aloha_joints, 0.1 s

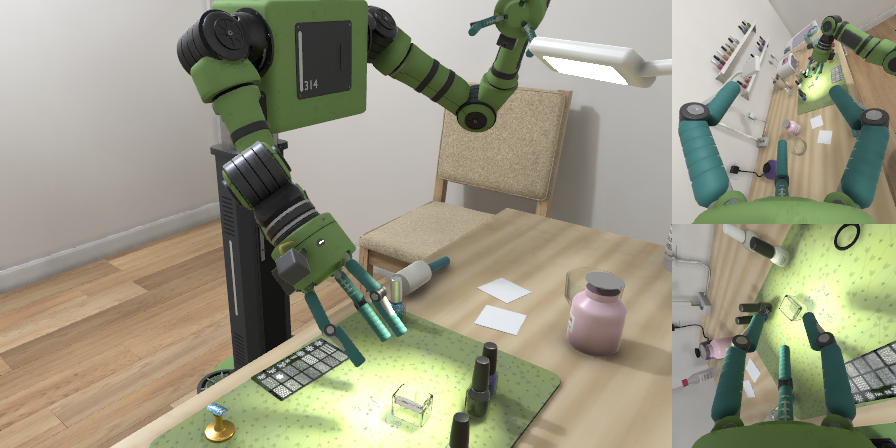R joints 28 -3 42 109 13 -97 165, 548 -381 86, 72 9 -69, -24 -90 -36, 51. L joints 41 36 -3 122 -78 73 -28, 443 90 393, 27 -95 -16, -95 -24 -20, 102. Torso joints 653. Camera 855 -799 433, -61 69 -38, 75 66 -1
[0.717, 0.631, -0.050, 2.127, -1.363, 1.274, -0.487, 1.00, 0.485, -0.057, 0.733, 1.904, 0.235, -1.685, 2.880, 0.50, 0.653]

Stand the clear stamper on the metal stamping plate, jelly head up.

[0.717, 0.631, -0.051, 2.127, -1.364, 1.274, -0.487, 1.00, 0.486, -0.058, 0.731, 1.882, 0.232, -1.663, 2.877, 0.50, 0.653]
